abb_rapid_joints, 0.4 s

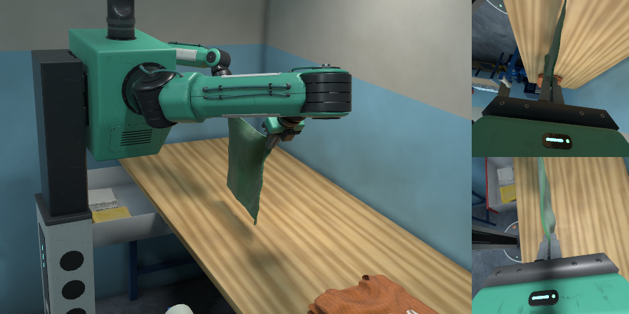R joints 111 54 -122 124 114 -40 -36, 473 -130 1134, 0 58 -81, 100 -1 -1, 3. L joints 75 59 -77 123 102 -61 148, 474 133 1145, -1 -62 -79, 100 -2 0, 3. Torso joints 780. Base. Camera -367 -1408 1696, 46 81 -37, 88 -47 6
T_ROB_R: MoveAbsJ [111.4,53.9,-121.6,123.5,114.4,-40.4,-36.4], vmax, fine, tool0;
T_ROB_R: g_MoveTo 2.7;
T_ROB_L: MoveAbsJ [74.7,58.6,-76.7,123.1,102.4,-61.0,148.1], vmax, fine, tool0;
T_ROB_L: g_MoveTo 2.9;
Set_torso [779.9];
Set_base [0.0,0.0,0.0];

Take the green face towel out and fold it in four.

T_ROB_R: MoveAbsJ [110.8,55.7,-123.4,127.1,110.2,-38.5,-34.1], vmax, fine, tool0;
T_ROB_R: g_MoveTo 1.2;
T_ROB_L: MoveAbsJ [72.6,60.2,-77.7,126.6,99.4,-58.8,149.8], vmax, fine, tool0;
T_ROB_L: g_MoveTo 0.0;
Set_base [-0.1,0.0,0.0];
